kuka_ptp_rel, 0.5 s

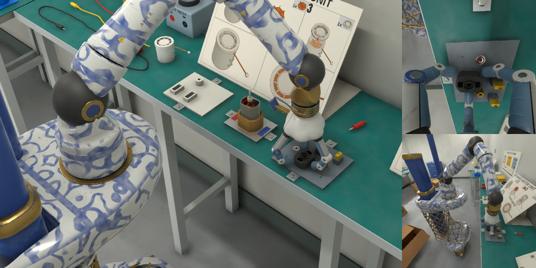R joints 9 47 -38 105 42 42 -38, 427 -281 17, 1 -1 -100, 85 -53 1, 53, tips 0 -35 136, 30 17 136, -30 17 136. Torso joints 519. Base. Camera -404 -877 1031, 49 55 -67, 71 -70 -7

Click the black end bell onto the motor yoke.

GRIP(41.2)
SET_thumb({thumb_x 0.0, thumb_y 5.5, thumb_z -3.6})
SET_index({index_x -5.9, index_y -3.6, index_z -3.9})
SET_middle({middle_x 6.5, middle_y -3.5, middle_z -3.9})
